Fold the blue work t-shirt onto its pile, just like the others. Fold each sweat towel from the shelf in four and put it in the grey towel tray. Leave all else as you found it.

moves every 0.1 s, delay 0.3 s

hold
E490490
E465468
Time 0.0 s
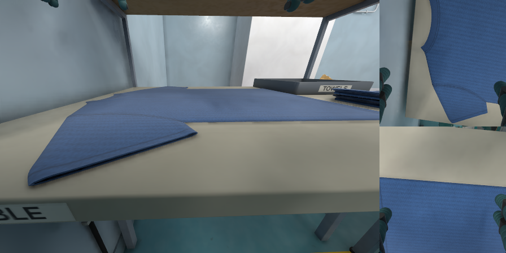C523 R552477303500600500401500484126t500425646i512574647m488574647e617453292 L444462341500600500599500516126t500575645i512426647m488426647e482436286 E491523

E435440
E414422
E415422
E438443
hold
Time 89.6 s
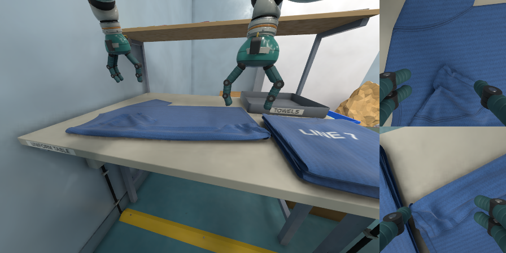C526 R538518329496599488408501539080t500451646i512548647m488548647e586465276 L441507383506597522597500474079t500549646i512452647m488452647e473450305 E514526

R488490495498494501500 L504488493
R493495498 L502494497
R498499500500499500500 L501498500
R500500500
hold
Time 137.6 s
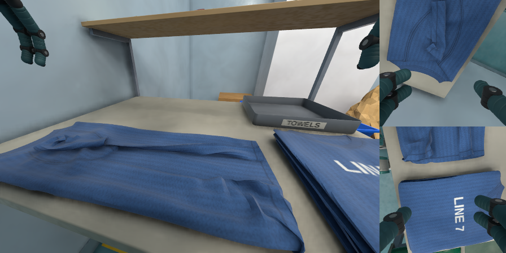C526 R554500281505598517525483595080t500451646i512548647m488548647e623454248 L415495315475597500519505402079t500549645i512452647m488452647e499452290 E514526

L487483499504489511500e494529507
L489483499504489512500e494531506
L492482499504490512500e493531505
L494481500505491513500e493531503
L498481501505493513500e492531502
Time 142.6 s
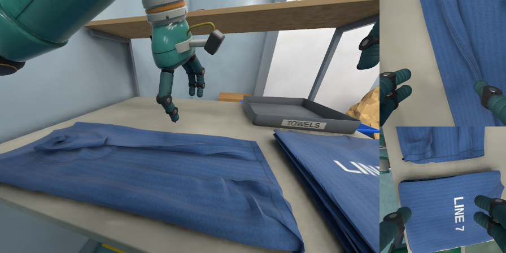C526 R554501281505598517524483595080t500451646i512548647m488548647e622455248 L498521320514595529453532418079t500549645i512452647m488452647e420490309 E514526

L497502493491492503500e502487503
L497501493491493503500e501488502
L497500494492494502500e501489502
L498500494494495502500e501491502
L498501495495495502500e501493502
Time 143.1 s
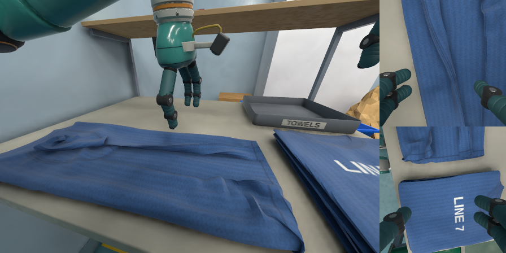C526 R554500281505598517525483595080t500451646i512548647m488548647e623454248 L497523315505599512465513407079t500549645i512452647m488452647e421482311 E514526

L498499497496496502500e501493501
L498499498497496501500
L499499498498497501500
hold
hold
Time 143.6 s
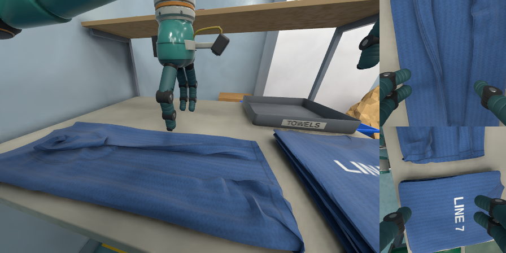C526 R554500281505598517525482595080t500451646i512548647m488548647e622454248 L495523312501600502473502404079t500549645i512452647m488452647e421478312 E514526

hold
B507500500
B520500500
L501501502499500500500 B534500500
B542500499
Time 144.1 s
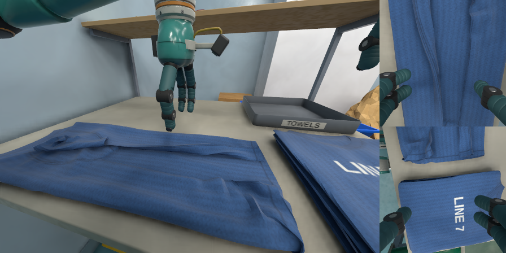C526 R554500281505598517524482595080t500451646i512548647m488548647e623455249 L495523312500600501475501403079t500549645i512452647m488452647e422479312 E514526

B540500499
B527500500
B510500500
hold
hold
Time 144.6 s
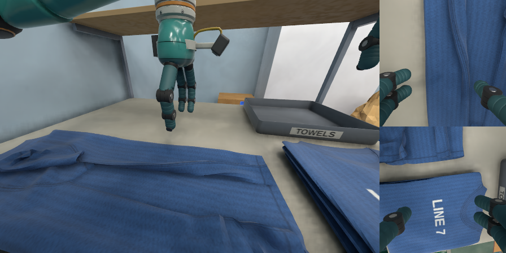C526 R557498282504599516523483596080t500451646i512548647m488548647e625452249 L497521312500600499476499403079t500549645i512452647m488452647e423476310 E514526

hold
hold
hold
hold
L500502499t500497500i500502500m500501500
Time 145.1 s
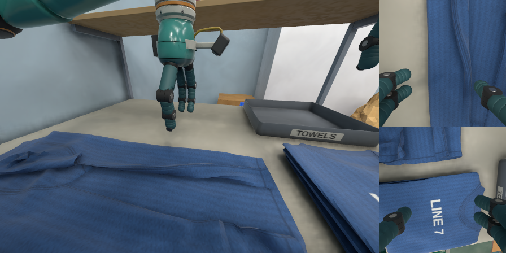C526 R556505282505598517525483595080t500451646i512548647m488548647e624458249 L497527313500600500475500403079t500549645i512452647m488452647e423483313 E514526

L500505500t500489500i500510500m500510500e498495500
L500507500t500488500i500512500m500512500e498493501
L500507500t500489500i500512500m500512500e498495500
L500510500t500489500i500512500m500512500e499501499
L500510500t500489500i500512500m500512500
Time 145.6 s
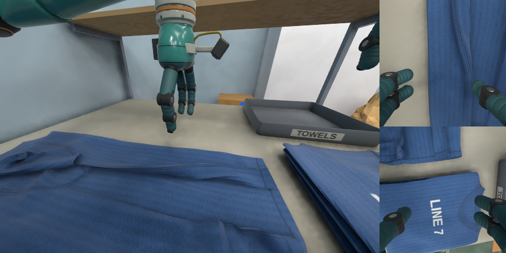C526 R555504282505598517525483595080t500451646i512548647m488548647e623458249 L497529312500600500475500403064t500540645i512460647m488459647e422481313 E514526

L500512500t500488500i500512500m500512500
L500511500t500488500i500512500m500513500
L500511500t500499500i500501500m500502500
L500511500t500494498i500505498m500506498
L500512500t500497500i500503500m500502500
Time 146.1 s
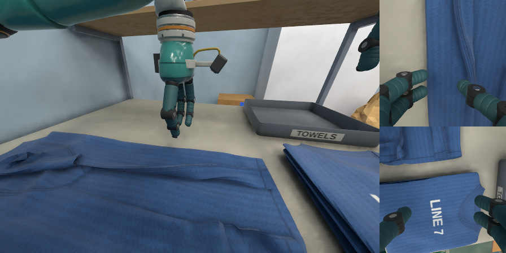C526 R555505282505598517525483595080t500451646i512548647m488548647e623459248 L496535312500600500475500403029t500523645i512477647m488477647e422484312 E514526

L500512500t500493499i500506499m500506499
L500511500t500490497i500508498m500508498
L500511500t500501500i500500501m500500501
L500511500t500497500i500502500m500502500
L500511500t500503502i500499501m500499501
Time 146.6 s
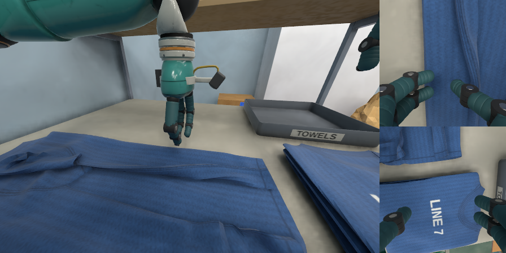C526 R555505282505598517525483595080t500451646i512548647m488548647e623458248 L496541312500600500475500403012t500514643i512485645m488485645e422487312 E514526

L500511500t500498500i500502499m500503499
L500511500t500502501i500500501m500500501
L500511500t500502501
L500509500
L500507499
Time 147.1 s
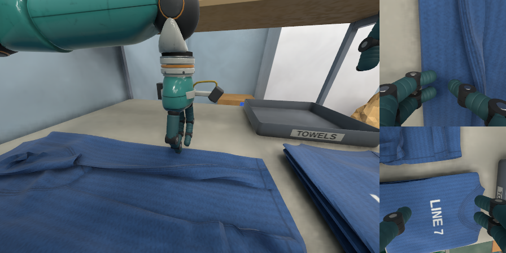C526 R555505282505598517525483595080t500451646i512548647m488548647e623458248 L496547312500600500475500403013t500515645i512485646m488485646e421490311 E514526

L500505500
hold
hold
hold
hold
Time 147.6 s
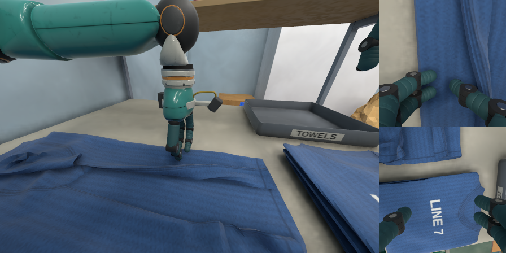C526 R555505282505598517525483595080t500451646i512548647m488548647e623458248 L496550312500600500475500403016t500517646i512484647m488484647e421492310 E514526

L500501500
hold
L500502500
L500502500
L500502500
L500502500
L500502500
L500502500
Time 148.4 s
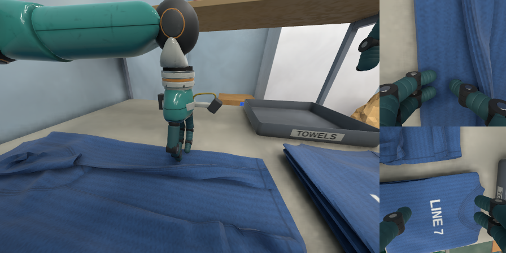C526 R555505282505598517525483595080t500451646i512548647m488548647e623459248 L496551312500600500475500403016t500517646i512484647m488484647e421493310 E514526

L500502500
L500502500
L500502500
L500502500
L500502500
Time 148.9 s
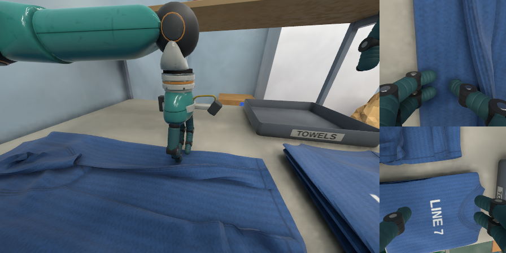C526 R555505282505598517525483595080t500451646i512548647m488548647e623459248 L497552312500600500475500403016t500517646i512484647m488484647e421493310 E514526

L500502500
L500503500
Lm500499499
hold
hold
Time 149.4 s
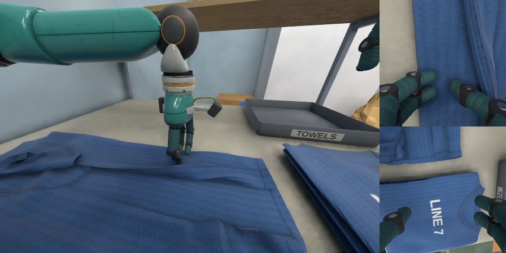C526 R555505282505598517525483595080t500451646i512548647m488548647e623458248 L497553312500600500475500403015t500517646i512484647m488485647e421493310 E514526

L500501499
Li500499500
Lt500501500m500499501
hold
L499502501500499500500
L499502504
L499501507500498500500
L499501509500497500500
L499502511501496500500
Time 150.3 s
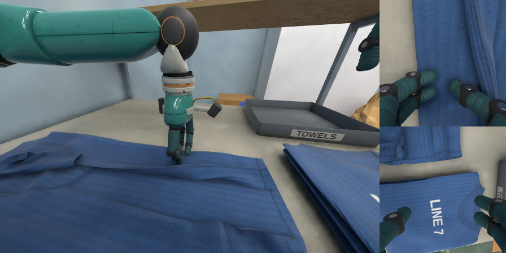C526 R555505281505598517525483595080t500451646i512548647m488548647e623459248 L496553313500600500475500403016t500517645i512484646m488484646e421494310 E514526

L498501514501496500500i500499500
L498501516500496500500
L498501516500495500500
L498501516500495500500m500498501
L497501516500495500500
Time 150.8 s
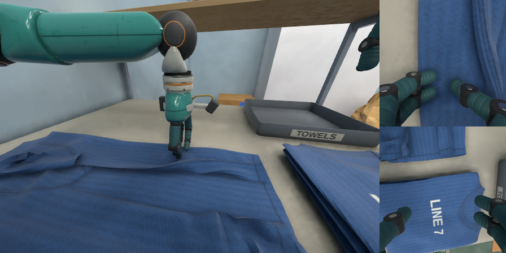C526 R555505282505598517525483595080t500451646i512548647m488548647e623459249 L496553319500600500482500402016t500518645i512485646m488485646e421493310 E514526

L497501516501495500500
L497501516501495500500t500499501i500499501
L497501516500495500500
L496502516500496500500i500498501
L496502516500496500500
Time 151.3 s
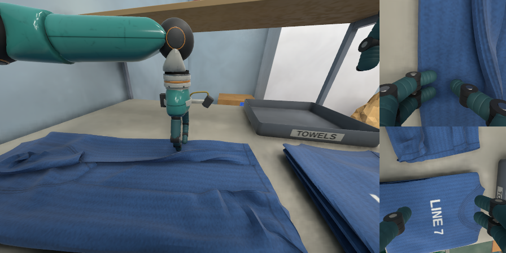C526 R555505282505598517525483595080t500451646i512548647m488548647e623459248 L495553327500600500491500400017t500518646i512484646m488484647e421493310 E514526

L495501516501495500500
L495502516501495500500t500499499
L495502516501495500500
L495501515500495500500t500499499
L495501515500495500500
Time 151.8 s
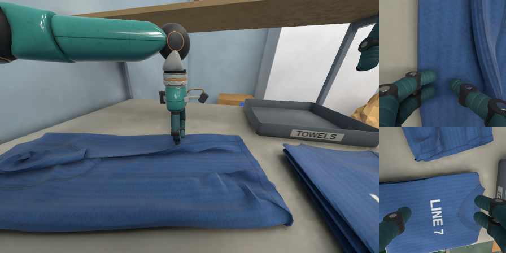C526 R555505282505598517525483595080t500451646i512548647m488548647e623459249 L493553335500600500499500400017t500517646i512484647m488484647e422492311 E514526

L494501516500495500500
L494501515501495501500t500499500i500499501
L494501515501495501500
L494501514500496500500
L494501513500496500500
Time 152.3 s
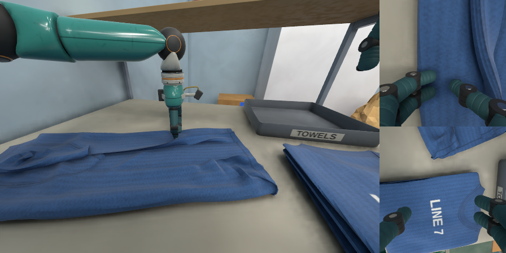C526 R555505282505598517525483595080t500451646i512548647m488548647e623459248 L490553342500600500508500400016t500517645i512484647m488484647e422491311 E514526

L495501512500496500500
L496501510501497500500
L496502507501498500500
L497502505i500498500
L498501503500499500500
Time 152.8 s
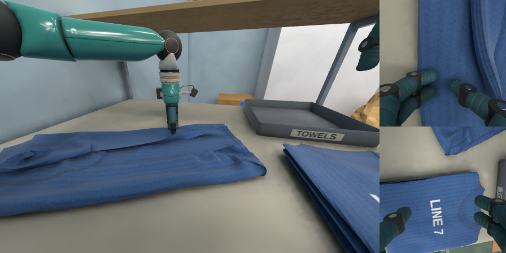C526 R555505282505598517525483595080t500451646i512548647m488548647e623459248 L488553348500600500515500401015t500517645i512484647m488484647e423491311 E514526

hold
Lt500500499
Lt500501500
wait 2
L499502503
L498502506499499501500
L497502508499497501500
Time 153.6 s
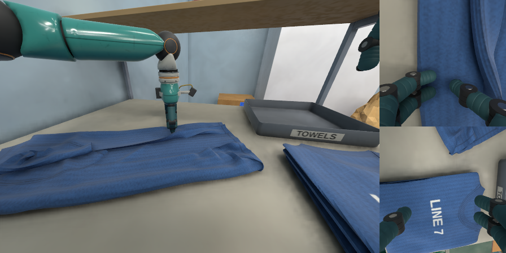C526 R555505282505598517525483595080t500451646i512548647m488548647e623459248 L487553350500600500517500401016t500517645i512484647m488484647e423491311 E514526

L496502510500496500500t500499500
L494502511500496500500
L493502513500496500500i500499501
L493502513500496500500
L492502514501495500500
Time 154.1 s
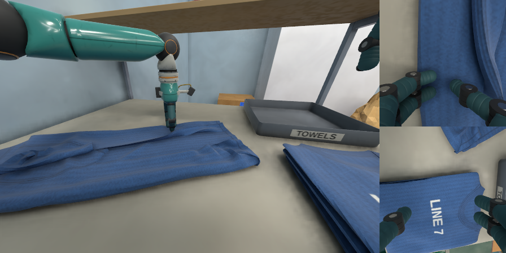C526 R555505282505598517525483595080t500451646i512548647m488548647e623459248 L485553354500600499522500403016t500517645i512484646m488484647e424491311 E514526

L492502514501495500500
L491502514500495500500
L491502514500495500500
L491502514500495500500
L491501513500495500500i500498500
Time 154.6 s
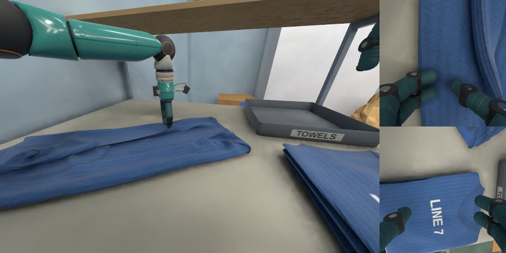C526 R555505282505598517525483595080t500451646i512548647m488548647e623459249 L482553361500600500530500405016t500517645i512485647m488484647e425490312 E514526

L490501513500495501500m500498500
L490502513501495501500
L491502512501495500500i500498501
L490501512500495500500m500498501
L489502512500495500500i500498501m500498501
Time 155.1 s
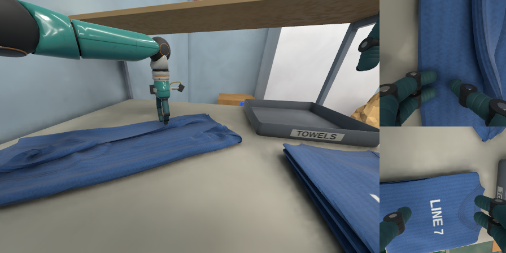C526 R555505282505598517525483595080t500451646i512548647m488548647e623458248 L477553367499600500538500408016t500517645i512484646m488484646e427489312 E514526

L489502512500495500500
L489502512500495500500
L489502512500495500500
L489502512501495500500
L489502511501495501500
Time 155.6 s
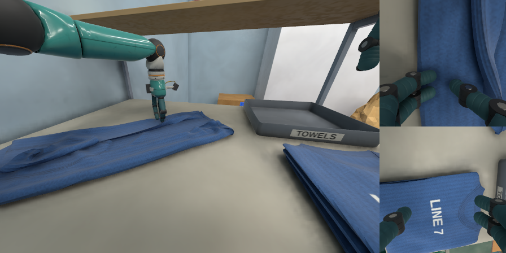C526 R555505282505598517525482595080t500451646i512548647m488548647e623459248 L472553374500600499547500412016t500517645i512484647m488484646e429489313 E514526

L489502510500495501500
L491502509500496500500
L492502507500497500500
L493502506500498500500
L495502505500498500500t500500501m500499501
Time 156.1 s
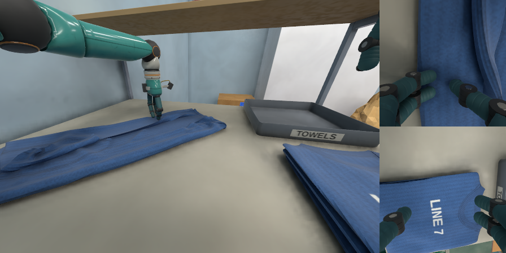C526 R555505282505598517525483595080t500451646i512548647m488548647e623459248 L466553379500600500555500416016t500517645i512484647m488484647e431488313 E514526

L497502503
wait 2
L499502500t500499500
L500499500t500499499
L500495500
L500490499
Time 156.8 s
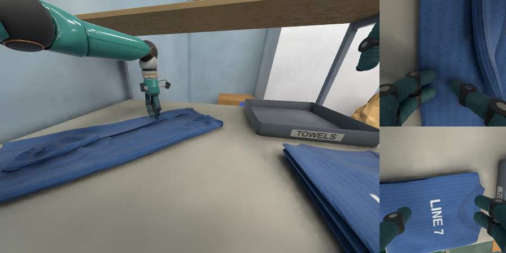C526 R555505282505598517525483595080t500451646i512548647m488548647e623459249 L465553381500600500556500417016t500517646i512484647m488484647e433488314 E514526

L501486497501500500500i500501500
L500484494501501500500t500501500m500501499
L498484492500502500500
L495484488500504500500
L493485483500507500500
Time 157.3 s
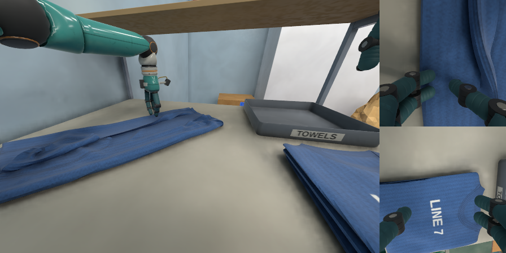C526 R555505281505598517525483595080t500451646i512548647m488548647e623458248 L465548380500600501556501417016t500516645i512483647m488483647e429486313 E514526

L490486478499508500500
L487487475499507500500
L486487473499507500500
L485487470499507500500
L485487470500507500500e468490486
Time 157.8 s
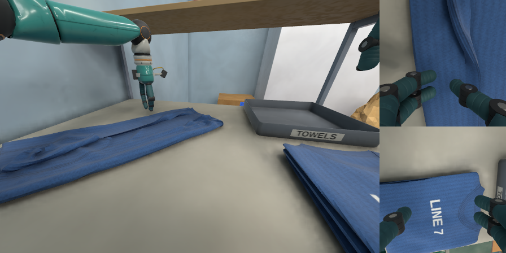C526 R555505281505598517525483595080t500451646i512548647m488548647e623458248 L461540371500600501547501412016t500517645i512484647m488484646e414483310 E514526

L485486471499508500500
L485487472499511500500
L486487473499514500500
L485487473499515500500
L484486472499516500500
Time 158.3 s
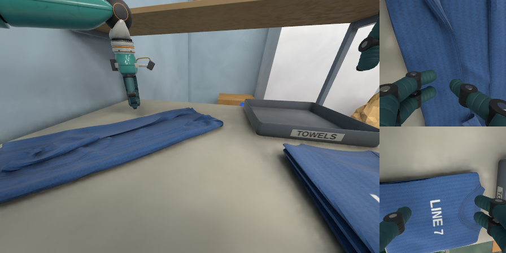C526 R555505281505598517525483595080t500451646i512548647m488548647e623458248 L453533355500600501534501406016t500517645i512484647m488484646e397479302 E514526

L484486472499516500500
L484487471499516500500
L484487471499516500500
L483487471499516501500
L485489474499514501500
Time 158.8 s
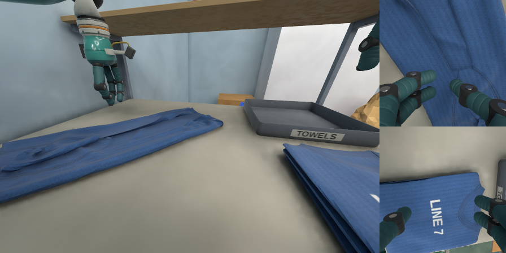C526 R555505282505598517525483595080t500451646i512548647m488548647e623458248 L443525339500600501502501400016t500517645i512484647m488484646e384471292 E514526

L487490478499511500500
L489493483499509500500
L492494488500507500500
L496497493
hold
